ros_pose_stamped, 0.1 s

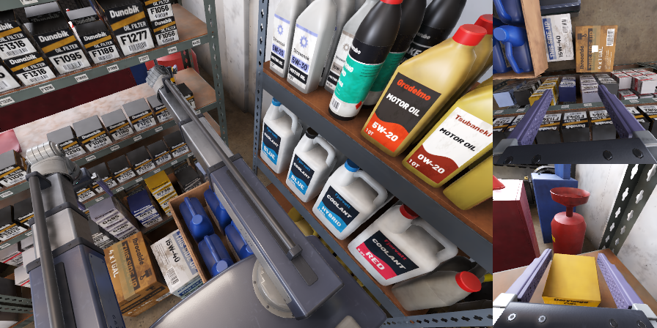R 979 -278 1005, 86 -35 -37, -38 -92 0, 80. L 611 170 856, 0 0 -100, 0 100 0, 80. Camera 22 -42 1547, 49 -34 -80, -57 -82 0
right_pose: {position: {x: 0.9787, y: -0.2777, z: 1.0049}, orientation: {x: 0.813, y: -0.162, z: 0.549, w: 0.108}}
right_gripper: {position: 0.0800}
left_pose: {position: {x: 0.6106, y: 0.1698, z: 0.8562}, orientation: {x: 0.000, y: -1.000, z: 0.000, w: 0.001}}
left_gripper: {position: 0.0800}

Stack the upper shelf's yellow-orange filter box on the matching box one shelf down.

right_pose: {position: {x: 0.9767, y: -0.2769, z: 0.9902}, orientation: {x: 0.830, y: -0.168, z: 0.521, w: 0.107}}
left_pose: {position: {x: 0.6107, y: 0.1698, z: 0.8561}, orientation: {x: 0.000, y: -1.000, z: 0.000, w: 0.000}}
